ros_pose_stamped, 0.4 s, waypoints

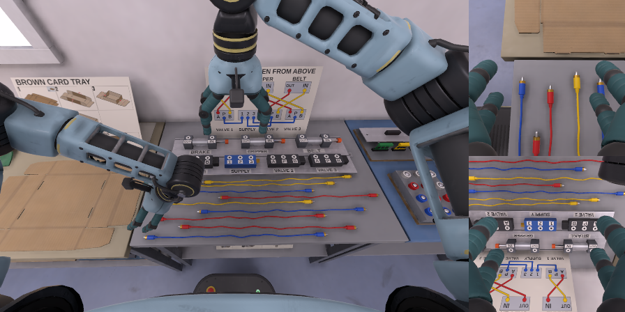R 406 1 370, 0 0 -100, -3 100 0, 93, tips 19 -54 131, 19 55 132, -19 55 132, -19 -55 132. L 320 248 133, -1 67 -74, 100 1 0, 92, tips 19 54 131, 19 -55 131, -19 -55 131, -19 55 131. Base. Head 0 53. Camera 128 2 625, 60 0 -80, 0 -100 0
right_pose: {position: {x: 0.4058, y: 0.0008, z: 0.3695}, orientation: {x: -0.016, y: 1.000, z: -0.001, w: 0.002}}
right_gripper: {position: 0.0927}
right_thumb: {thumb_x: 0.0186, thumb_y: -0.0541, thumb_z: 0.1314}
right_index: {index_x: 0.0186, index_y: 0.0548, index_z: 0.1315}
right_middle: {middle_x: -0.0186, middle_y: 0.0548, middle_z: 0.1315}
right_ring: {ring_x: -0.0186, ring_y: -0.0548, ring_z: 0.1315}
left_pose: {position: {x: 0.3201, y: 0.2484, z: 0.1334}, orientation: {x: -0.655, y: -0.664, z: -0.253, w: 0.257}}
left_gripper: {position: 0.0923}
left_thumb: {thumb_x: 0.0186, thumb_y: 0.0538, thumb_z: 0.1313}
left_index: {index_x: 0.0186, index_y: -0.0547, index_z: 0.1314}
left_middle: {middle_x: -0.0186, middle_y: -0.0547, middle_z: 0.1314}
left_ring: {ring_x: -0.0186, ring_y: 0.0547, ring_z: 0.1314}
base: {forward: 0.0000, left: 0.0000, turn_left: 0.000}
head: {pan: 0.001, tilt: 0.925}

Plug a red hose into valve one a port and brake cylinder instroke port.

right_pose: {position: {x: 0.3808, y: -0.1012, z: 0.3210}, orientation: {x: -0.109, y: 0.994, z: 0.000, w: 0.001}}
right_gripper: {position: 0.0586}
right_thumb: {thumb_x: 0.0186, thumb_y: -0.0351, thumb_z: 0.1311}
right_index: {index_x: 0.0186, index_y: 0.0371, index_z: 0.1313}
right_middle: {middle_x: -0.0186, middle_y: 0.0371, middle_z: 0.1313}
right_ring: {ring_x: -0.0186, ring_y: -0.0371, ring_z: 0.1313}
left_pose: {position: {x: 0.3195, y: 0.2378, z: 0.1269}, orientation: {x: -0.649, y: -0.658, z: -0.267, w: 0.272}}
left_gripper: {position: 0.0604}
left_thumb: {thumb_x: 0.0186, thumb_y: 0.0361, thumb_z: 0.1314}
left_index: {index_x: 0.0186, index_y: -0.0378, index_z: 0.1315}
left_middle: {middle_x: -0.0186, middle_y: -0.0378, middle_z: 0.1315}
left_ring: {ring_x: -0.0186, ring_y: 0.0377, ring_z: 0.1315}
base: {forward: -0.0001, left: -0.0001, turn_left: 0.000}
head: {pan: 0.003, tilt: 0.923}
